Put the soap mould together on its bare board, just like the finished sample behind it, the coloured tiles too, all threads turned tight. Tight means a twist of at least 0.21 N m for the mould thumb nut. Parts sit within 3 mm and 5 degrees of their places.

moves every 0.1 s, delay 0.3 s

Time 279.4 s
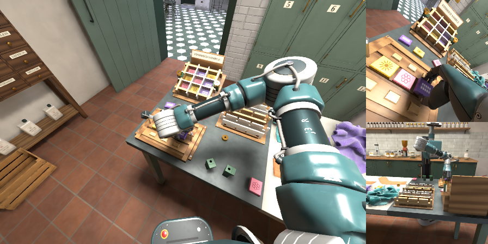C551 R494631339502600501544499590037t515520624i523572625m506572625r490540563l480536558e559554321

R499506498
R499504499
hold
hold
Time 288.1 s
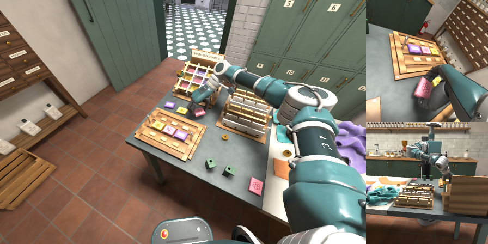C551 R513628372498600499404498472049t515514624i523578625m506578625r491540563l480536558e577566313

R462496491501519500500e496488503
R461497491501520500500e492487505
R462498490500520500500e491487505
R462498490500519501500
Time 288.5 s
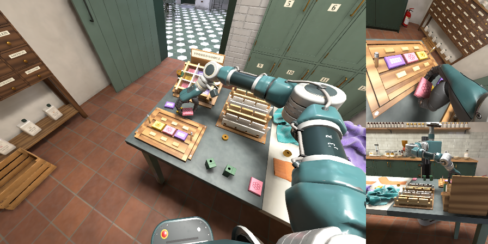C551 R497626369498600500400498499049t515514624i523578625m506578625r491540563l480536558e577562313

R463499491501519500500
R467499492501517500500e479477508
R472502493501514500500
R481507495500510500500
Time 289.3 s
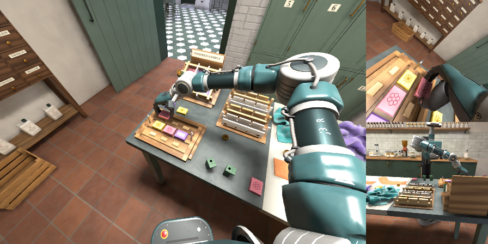C551 R473626363498600501409498542049t515514624i523578625m506578625r491540563l480536558e564550319

hold
hold
R499500499
hold
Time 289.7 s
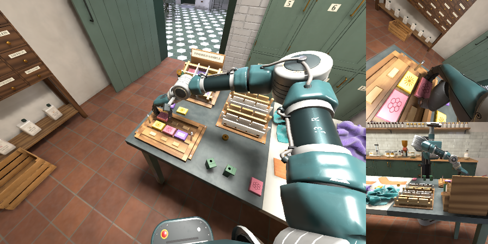C551 R471628363498600501410497544049t515514624i523578625m506578625r491540563l480536558e564550319

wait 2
R499502500500501500500
R498504501501501501500
R498507501
R499508499
R500508498
R500507499
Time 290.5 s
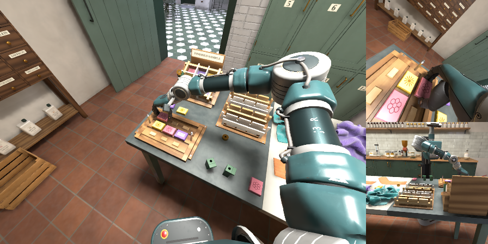C551 R471629364497600502411496545049t515514624i523578625m506578625r491540563l480536558e563551319

R499505499
R499504499
hold
hold
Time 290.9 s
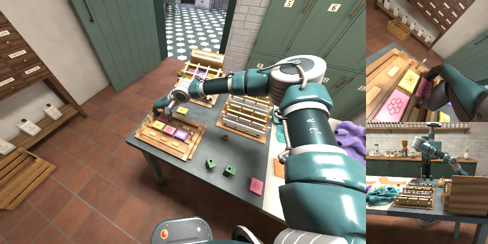C551 R471633364497600502411496545049t515514624i523578625m506578625r491540563l480536558e563553319

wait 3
Rt500510499i500496499m500496499
R499501499t500501500i500500501m500499500
Rt500499500i500501500m500501500
R499500499t500498500i500502500m500502500
Rt500498500i500502500m500503500
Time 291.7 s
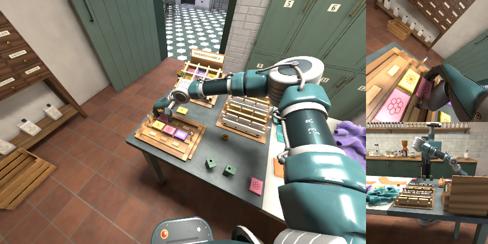C551 R471633364497600502411496545049t515513624i523578625m506578625r491540563l480536558e562553320

R500498498500500500500t500498500i500503500m500503500
R500488497t500495500i500506500m500506500r500500501l499501500e502493499
R502478496500498500500r500500502l499502501e506487497
R511472489500494500500t500497500l499502502e518490493
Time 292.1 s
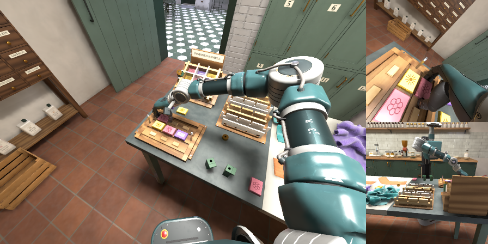C551 R471633364497600502411496545055t515510624i524581625m506581625r491540563l480536558e563553319

R522473480500490500500r500500502l500502501e531496488
R533475470500485500500t500501500e542501482
R539478465499481500500l500501500e545504478
R541480462499479500500
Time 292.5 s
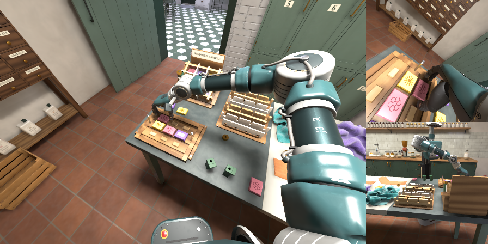C551 R474625361497600502408496540064t515507624i524586625m506586625r491540565l479537559e570549316

R541481461499478500500
R542483461499478500500
R542484462499479500500
R542487462499479500500e533505469
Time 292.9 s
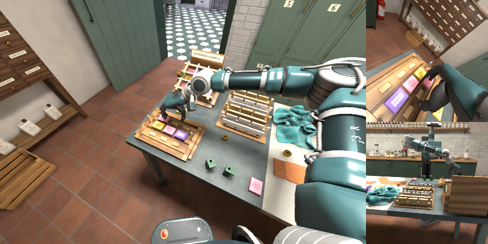C551 R492615346497600501401496512063t515507624i524586625m506586625r491540566l479539560e588550306

R542491461499479499500e529502469
R542497462499479499500
R542502462499479499500
R542506462499479500500
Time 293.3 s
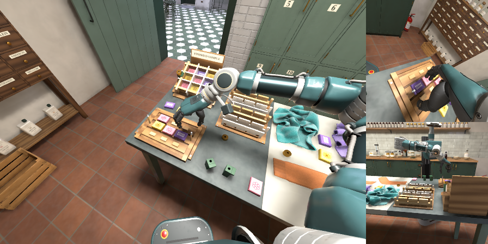C551 R507611333496600501401497486063t515507624i524586625m506586625r491540566l479539560e602553294

R543508461499479500500
R543510461499479499500
R542510462499479499500
R542512462499478499500
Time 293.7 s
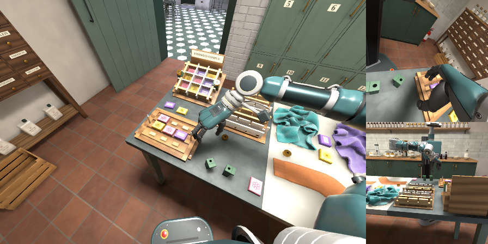C551 R524612318497600500409497459063t515507624i524586625m506586625r491540566l479539560e611556280

R542513462499479499500
R542516462499479499500
R541520463499480500500
R538524467499481500500
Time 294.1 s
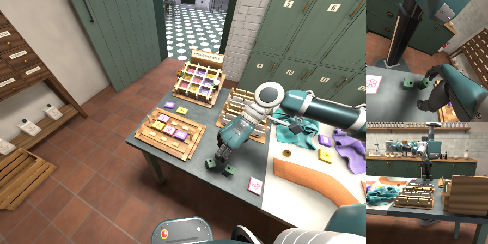C551 R542616304498600500425498434063t515507624i524586625m506586625r491540566l479539560e618558266

R533526471499484499500
R523524479500488499500
R514519486500493499500
R506511493
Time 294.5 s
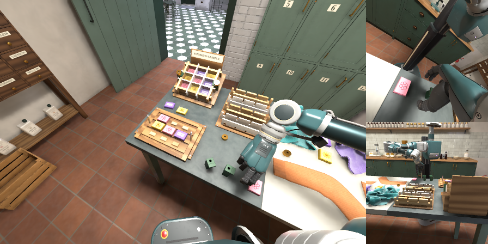C551 R558625290498600499445498417063t515507624i524586625m506586625r491540566l479539560e621560253

R502505497500499499500
hold
hold
hold
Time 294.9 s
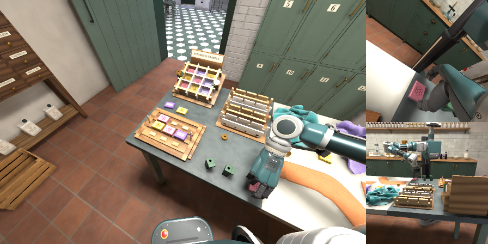C551 R563631286499600498452498412063t515507624i524586625m506586625r491540566l479539560e621560251

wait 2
R500506500
R501512501
R501516500
R501515500
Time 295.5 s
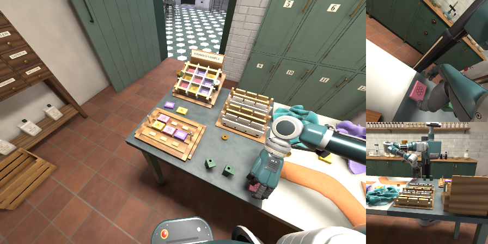C551 R564633286499600499452498412063t515507624i524586625m506586625r491540566l479539560e621560251

R500511499
R499507499
hold
R499501499
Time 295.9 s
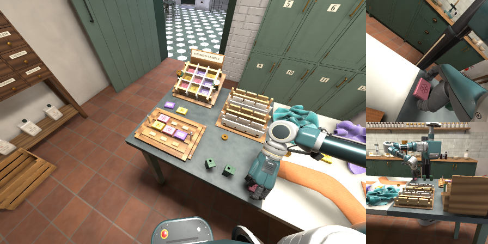C551 R564638286499600498453498412063t515507624i524586625m506586625r491540566l479539560e621561253

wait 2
Rt500506500i500494500m500495500
R499501499
hold
Rt500505500i500497500m500496500
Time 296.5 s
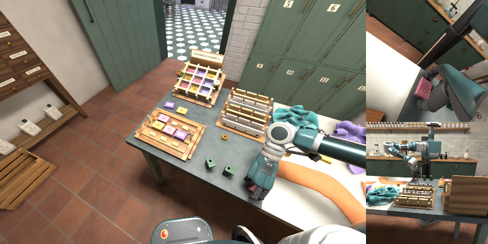C551 R564639286499600499453499412063t515507624i524586625m506586625r491540566l479539560e621561254

Rt500505500
Rt500505500
Rt500503500
Rt500511500i500495500m500496500r499501499l500501499
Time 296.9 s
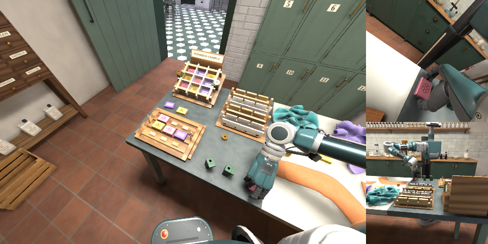C551 R564639286499600499453499412055t515510624i524580625m506580625r491540566l479539560e621561254

Rt501519498i499492499m500492498r500500497l501500497
Rr500500497l502498499
Rt501517498l502498499
Rm500494499l501498500
Rl501498500
hold
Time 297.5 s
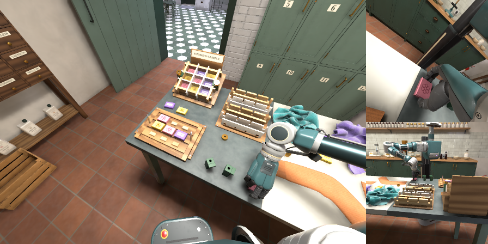C551 R564639286499600499453499412049t515512624i523577625m506577625r491540563l480537558e621561254

Rt501516498l501499501
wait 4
R498490499499501500500
R494477501499502500500
R484464508499507501500
R473458513500511501500
R464461519500515500500
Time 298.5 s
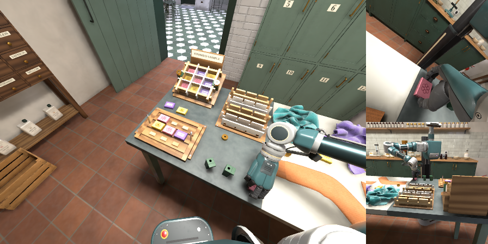C551 R564637286500600499452499412049t516513624i523577625m506577625r491540563l481535558e621560253

R458467522500517500500
R453477525500519500500
R451485525500520500500
R451490525500521500500
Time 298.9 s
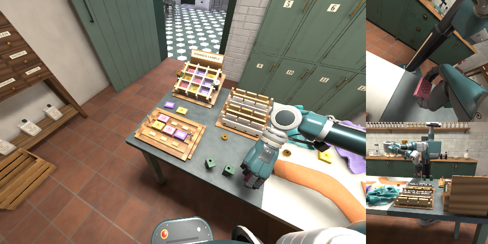C551 R550620293498600499436498423049t516513624i523577625m507577625r491540563l481535558e620559259

R451491525500521500500
R451492526501521500500
R450493526501521501500
R450494526501521501500
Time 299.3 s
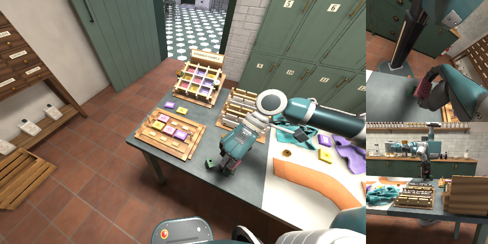C551 R534615302498600498419497442049t516513624i523577625m507577625r491540563l481535558e615559273

R450494526501521500500
R450495526501521500500
R450496526502521500500
R451502526502522501500
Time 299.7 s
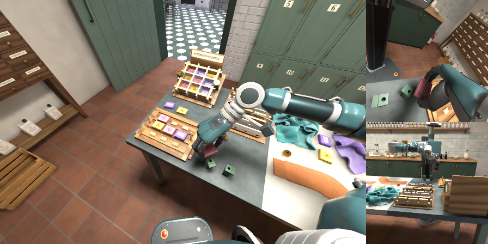C551 R511611314498600499405497470049t516513624i523577625m507577625r491540563l481535558e607559288

R451508526502522501500
R451515526501521500500
R450517526501521500500e450456535
R450520526502521500500e447453532
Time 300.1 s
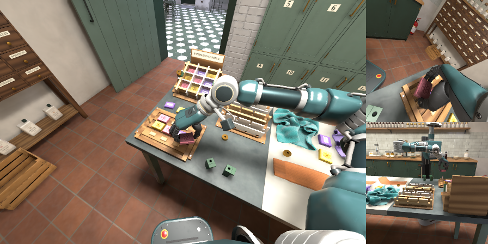C551 R492612324497600500400497500049t516513624i523577625m507577625r491540563l481535558e595558301

R452519528503522500500
R455523524502520500500
R461520522502517500500
R473521514502512500500
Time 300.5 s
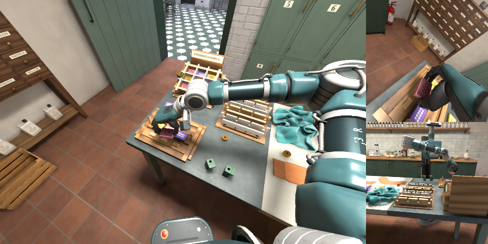C551 R472619335497600501404497528049t516513624i523577625m507577625r491540563l481535559e575547314

R485520507501507500500
R495513503
R499506501
R499502500
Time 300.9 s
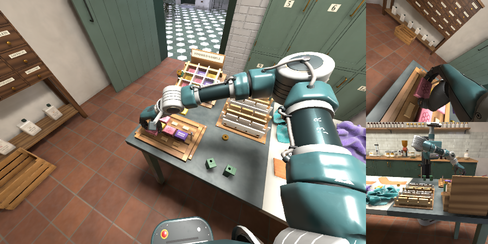C551 R460627341497600502410497544049t516513624i523577625m507577625r491540563l481535559e562553320

R499501499501500500500
hold
hold
hold
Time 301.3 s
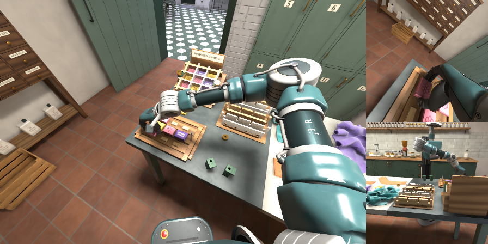C551 R460628341497600502411496545049t516513624i523577625m507577625r491540563l481535559e561554320

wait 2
R499502498500499500500
R498504498499499500500
R498506498499499500500
R499507499
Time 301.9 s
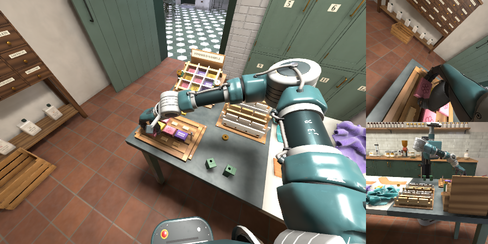C551 R460629341497600503410496544049t516513624i523577625m507577625r491540563l481535559e561554320

R500508499
R500508499
R499506499
R499504499
